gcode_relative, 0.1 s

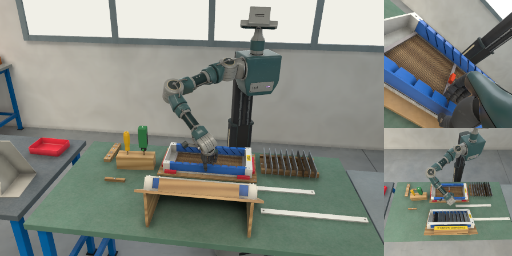R 337 -354 52, -4 4 -100, -92 38 5, 27, tips 15 26 124, 20 68 126, 4 68 126, -12 74 122, -28 77 110. Base. Camera 1666 -760 926, -87 22 -43, 24 97 0

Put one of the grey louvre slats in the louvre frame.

G91 G1 X0.1 Y-0.2 Z9.5 A0.0 B0.0 C0.0 S27.5
M100 (ring) 0.0 -1.3 0.0
M100 (little) 0.0 -2.2 0.0
